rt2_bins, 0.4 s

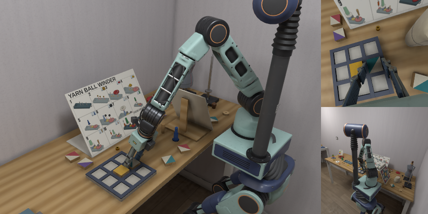R 337 387 44, 38 2 -93, 5 -100 0, 51. Base. Camera -394 1052 832, 58 -66 -48, -74 -67 3

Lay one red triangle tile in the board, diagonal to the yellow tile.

0 129 127 144 128 128 126 161 128 128 128
